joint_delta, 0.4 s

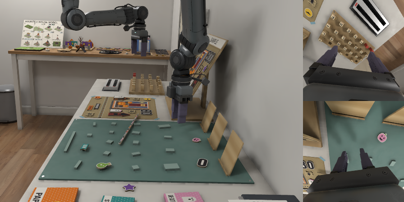R joints 22 64 -79 98 -38 -30 -63, 242 -371 855, 0 0 -100, -19 -98 0, 40. L joints 0 0 2 101 0 -101 -2, 430 259 993, 0 0 -100, 0 100 0, 94. Torso joints 738. Base. Camera -387 -1173 1214, 52 81 -29, 85 -53 4

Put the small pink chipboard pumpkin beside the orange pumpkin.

R497555500423536612387500 L500501500500500500500500 B500500500
